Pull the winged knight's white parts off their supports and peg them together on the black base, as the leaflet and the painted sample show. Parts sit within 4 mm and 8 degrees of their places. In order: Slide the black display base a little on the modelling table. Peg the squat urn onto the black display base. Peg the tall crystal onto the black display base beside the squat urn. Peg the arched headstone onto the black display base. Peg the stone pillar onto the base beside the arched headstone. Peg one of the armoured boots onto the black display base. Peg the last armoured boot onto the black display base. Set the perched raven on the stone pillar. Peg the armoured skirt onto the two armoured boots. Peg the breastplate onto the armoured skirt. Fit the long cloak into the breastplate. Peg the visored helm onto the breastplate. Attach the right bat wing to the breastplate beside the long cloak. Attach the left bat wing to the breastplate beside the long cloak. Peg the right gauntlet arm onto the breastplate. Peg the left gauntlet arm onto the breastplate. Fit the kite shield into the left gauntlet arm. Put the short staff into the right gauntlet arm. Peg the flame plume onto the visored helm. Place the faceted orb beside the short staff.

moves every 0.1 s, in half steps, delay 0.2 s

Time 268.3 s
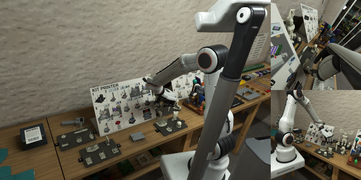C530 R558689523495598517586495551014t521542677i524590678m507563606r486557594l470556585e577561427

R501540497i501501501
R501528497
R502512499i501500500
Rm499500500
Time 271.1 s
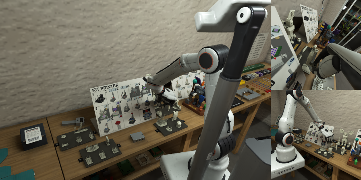C530 R558684523495598518586495551002t519551677i522583678m510564589r486560580l469559572e579559423

hold
hold
hold
R502500499
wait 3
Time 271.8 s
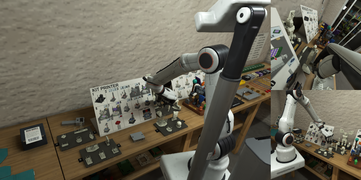C530 R558684523495598518586495551002t519551677i522583678m510564589r486560580l469559572e579559423

R499482511
R496464527501498502500
R491458554501496502500
R486460577500494500500
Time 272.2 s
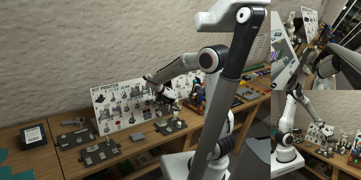C530 R557681526495598518586495551002t519551677i522583678m510564589r486560580l469559572e580559423

R483466592500494500500
R482470601503492501500
R480476602503492501500
R481480599503492501500t503522492r500501499
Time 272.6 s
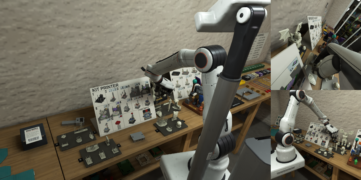C530 R553673545494598517583496555002t519551677i522583678m510564589r486560580l469559572e576563432

R482486591504494501500
R486492577505496502500
R489502554
R494508532503498501500
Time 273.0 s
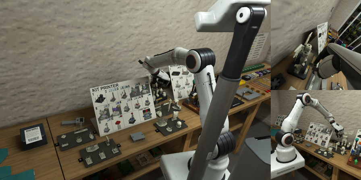C530 R549671565493598517581496559002t518551676i522583678m510564589r486561579l469559572e572570445

R498506513
R501500504
hold
hold
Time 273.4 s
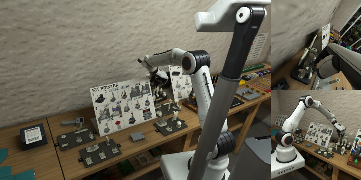C530 R548672570492598517580496560002t518551676i522583678m510564589r486561579l469559572e571573448

R501500497503506503500
R501500497501510504500
R501500497
hold
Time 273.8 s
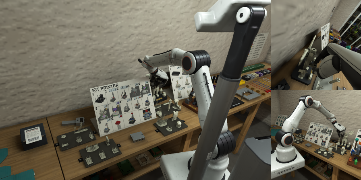C530 R548672570492598519582496557002t518551676i522583678m510564589r486561579l469559572e571573448

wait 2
R502502499
R500504500501502502500
R500504500
R500500500
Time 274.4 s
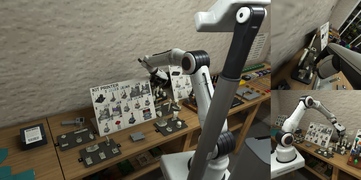C530 R548673570491598519583497556002t518551676i522583678m510564589r486561579l469559572e571574449

R502500499
R504500499
R505500496
R505498496
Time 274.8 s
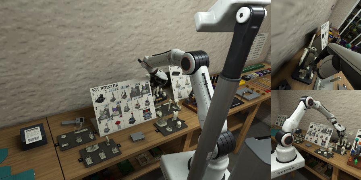C530 R548674570491598519583497555002t518551676i522583678m510564589r486561579l469559572e571574449

R502498495
R501498496
R499498496
R498498501
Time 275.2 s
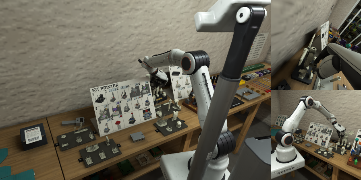C530 R548674570491598519583497555002t517551676i522583678m510564589r486561579l469559572e571574449

hold
R501500502
R504500499
hold
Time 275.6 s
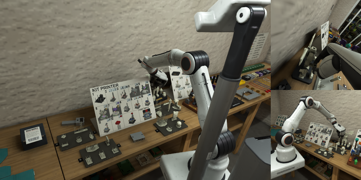C530 R548674570491598519583497555002t517551676i522583678m510564589r486561579l469559572e571574449

R503500497t506522493
R503500497
hold
hold
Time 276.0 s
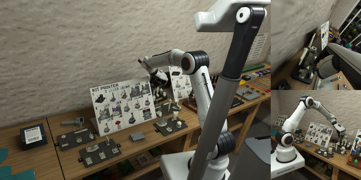C530 R548674570491598519583497555002t518551676i522583678m510564589r486561579l469559572e571574449

hold
hold
R501502497
R501508497
R501510497
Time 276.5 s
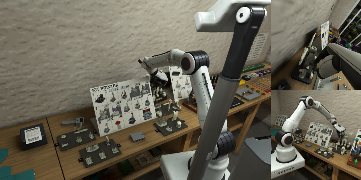C530 R548675570491598519583497555002t518550676i522583678m510564589r486561579l469559572e571574449

R502508499
hold
hold
R501498497
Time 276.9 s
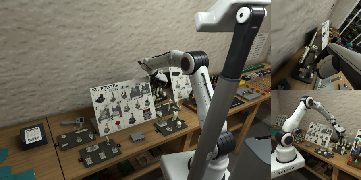C530 R548677570491598519583497555002t518550676i522583678m510564589r486561579l469559572e570575450

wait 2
Rt504517495i503483494
Rt501506498i501494498
R502498499t500499500i500501500
Rt500499500i500501500
Rt500499500i499502500
Rt500498500i499502500
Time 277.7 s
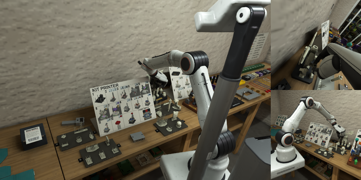C530 R548677570491598519583497555005t518548677i522585678m510564590r486561579l469559572e570575450

Rt501494500i499505500m500499502r500499502l500499502
Rt502489500i499511500m500501505
Rt503491500i500509500m499500507r500497508l501497507
Ri500505500m500496508r500498506l501499504
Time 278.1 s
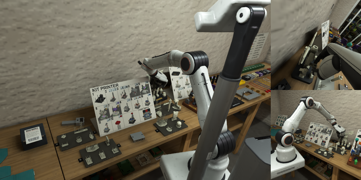C530 R548677570491598519583497555014t519542677i521591678m510564592r486560581l469558574e570575450

Rm499498509l502497505
Rm500499507r500500503l501498504
Rm500500503
Rm500500503r500500503l500500503
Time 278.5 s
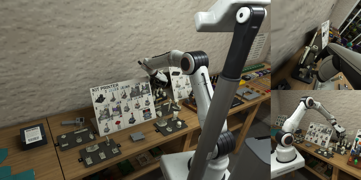C530 R548677570491598519583497555021t521537677i522596678m509561603r486558588l470555580e570575450

Rr500500503
Rr500500503l501501502
Rr500500503
Rl500501501
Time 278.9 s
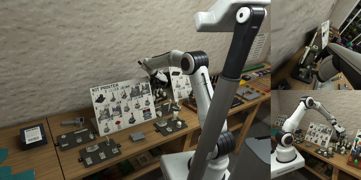C530 R548677570491598519583497555021t521537677i522596678m509561605r486558592l470555584e570575450

hold
hold
R501476497
R501454497
R502436499
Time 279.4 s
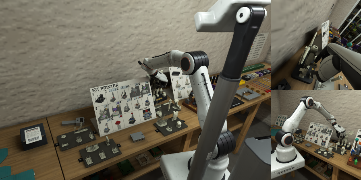C530 R548675570491598519583497555021t521537677i522596678m509561605r486558594l469556585e571574449

R504436499
R506434498
R512442492
R541474478
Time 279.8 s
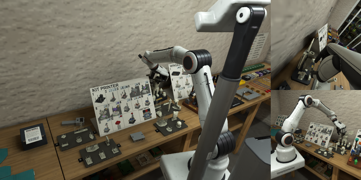C530 R548662570491598519583497555021t521537677i522596678m509561605r486558594l469556585e572571446

R572510463498502501500
R588534455
R592538454498504501500
R592540454
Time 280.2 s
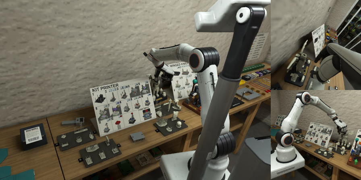C530 R561662563491598518584498555021t521537677i522596678m509561605r486558594l469556585e579565439

R592540454497504499500
R588542453496504499500
R586542454496504501500
R577538459
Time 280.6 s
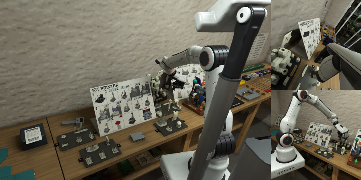C530 R581671553491598517585499553021t521537677i522596678m509561605r486558594l469556585e586561433

R566534465497502499500
R547528476
R531522485499502498500
R516510490
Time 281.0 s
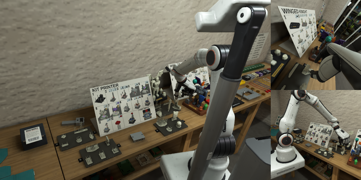C530 R595680546490598515585501552021t521537677i522596678m509561605r486558594l469556585e590560430

hold
R499498498
hold
R500500500
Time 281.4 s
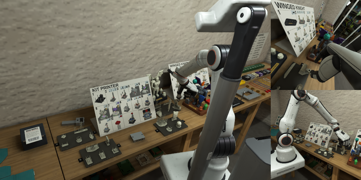C530 R597681545491598515586500551021t521537677i522596678m509561605r486558594l469556585e590560430

R500512500
R499528498
R499546498
R501554497
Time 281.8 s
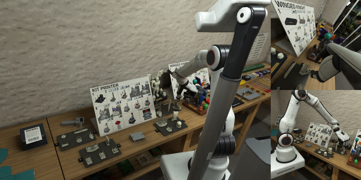C530 R596685545491598515586500551021t521537677i522596678m509561605r486558594l469556585e590561432

R501556497
R502552499
R500542500
R499532498
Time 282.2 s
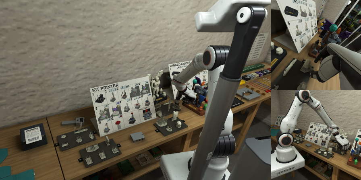C530 R596697546491598515586500551021t521537677i522596678m509561605r486558594l469556585e589564439

R499516498
R501504497
hold
Rt501503500i500496500
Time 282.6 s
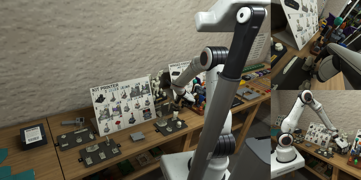C530 R596701546491598515586500551021t521537677i522596678m509561605r486558594l469556585e588566442

Rt501505500i500494500
Rt500505500i500494500
Rt500504500i500494500
Rt500504500i500494500
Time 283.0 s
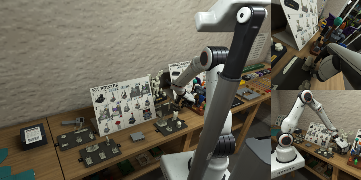C530 R596700546491598515586500551013t521542677i522591678m509561605r486558594l469556585e588565442

Rt500504500i500493500
Rt500504500i501493500
Rt499504500i500498499
Rt499504500i500499499
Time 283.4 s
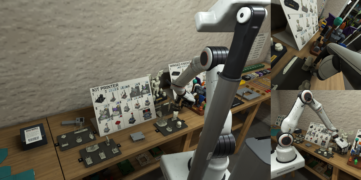C530 R596700546491598515586500551005t522547677i522584679m509561606r486558594l469556585e588565442

Rt500505500
Rt501506498i502489498m500500498r500500499l501500499
Rt502514495i503481494m500499495r500500496l501500496
Rt502520493i504474491
Rt502520493i504476491m500500495r500500496l501501496
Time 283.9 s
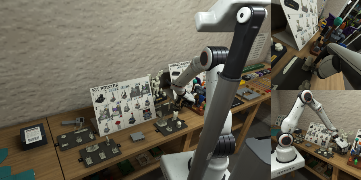C530 R596700546491598515586500551002t522549676i522583679m509561603r486558592l470556583e588565442

Rm500500495r500500496l501501496
Rr500500496
Rt502520493m500500496r500501496l500501497
R499494498m500500496r499501496l500501497
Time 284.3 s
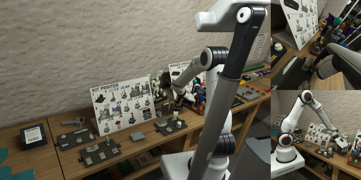C530 R596701546491598515586500551002t522549676i522582678m509561597r486557587l470557578e588566442

R499480498
R499462498m500500496r499501496l500501497
R501446497
R501438497t502521493m500501497r500502497l500501498
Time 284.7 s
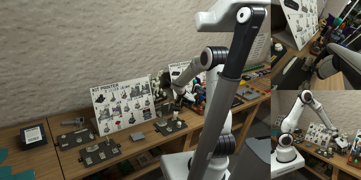C530 R596698546491598515586500551002t521549676i523582678m509562594r486558583l470558575e589564439

R501440497
R499452498m500502498r500502499
R500474500
R500490500
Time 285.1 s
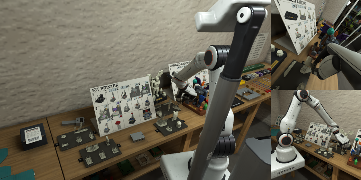C530 R596685545491598516586500551003t521549676i523582678m509563590r486560580l469559572e590561432

hold
hold
R500476500
R497452503
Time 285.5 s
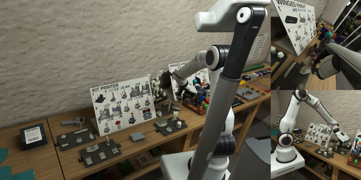C530 R596684546491598515586500551003t521549676i523582678m509564589r486561580l469559572e590561432

R486430520502498499500
R472424537501496497500
R456430557501494497500
R444444572499494498500
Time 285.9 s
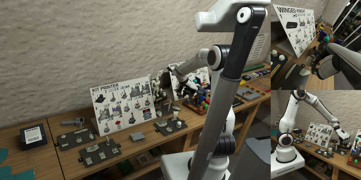C530 R594673549491598516585499552003t521549676i523582678m509564589r486561580l469559572e590559429

R440454579499494498500
R439456580502494499500
R439456580503494501500
R442462577503494501500
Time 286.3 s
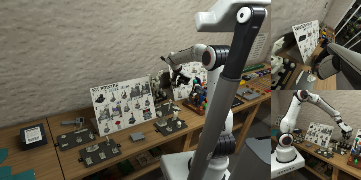C530 R582661564493599515583498555003t521549676i523582678m509564589r486561580l469559572e585564439

R446492571503492501500
R454528558
R474558534503496501500
R491570511504496501500
